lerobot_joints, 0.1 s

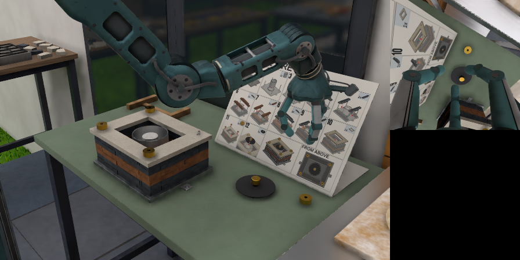R joints 8 33 77 15 -73 158, 615 -52 165, -1 0 -100, -97 -25 1, 48, tips 0 -32 153, 28 16 152, -28 16 153. Torso joints 825. Base. Camera 15 -743 603, 37 82 -44, 91 -42 -2
{"j1.pos": 8.3, "j2.pos": 32.8, "j3.pos": 76.8, "j4.pos": 14.8, "j5.pos": -72.7, "j6.pos": 157.6, "grip.pos": 32, "thumb_x.pos": 0.0, "thumb_y.pos": -32.3, "thumb_z.pos": 152.5, "index_x.pos": 27.5, "index_y.pos": 15.9, "index_z.pos": 152.3, "middle_x.pos": -28.1, "middle_y.pos": 16.2, "middle_z.pos": 152.9, "t1.pos": 825.5, "forward.pos": 0.0, "left.pos": 0.0, "turn_left.pos": 0.0}

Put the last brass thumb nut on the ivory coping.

{"j1.pos": 13.1, "j2.pos": 31.9, "j3.pos": 74.9, "j4.pos": 19.0, "j5.pos": -71.8, "j6.pos": 150.6, "grip.pos": 32, "thumb_x.pos": 0.0, "thumb_y.pos": -32.4, "thumb_z.pos": 152.5, "index_x.pos": 27.0, "index_y.pos": 15.7, "index_z.pos": 152.3, "middle_x.pos": -28.4, "middle_y.pos": 16.1, "middle_z.pos": 152.8, "t1.pos": 825.4, "forward.pos": 0.2, "left.pos": 0.0, "turn_left.pos": 0.0}
